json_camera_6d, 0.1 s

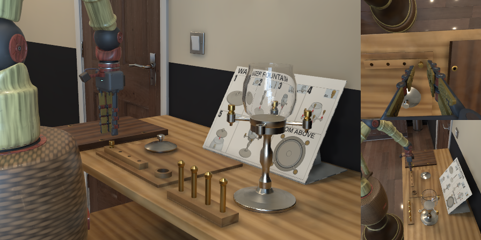R -216 23 1453, 0 97 23, -60 -19 78, 32. Camera 446, 0 -97 -23
{"arm": {"position": [-0.216, 0.023, 1.453], "rotation": [-0.798, 0.138, -0.587, -0.603, -0.190, 0.775], "gripper": 0.032}}

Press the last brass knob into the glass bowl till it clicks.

{"arm": {"position": [-0.216, 0.024, 1.454], "rotation": [-0.798, 0.138, -0.586, -0.602, -0.191, 0.775], "gripper": 0.032}}
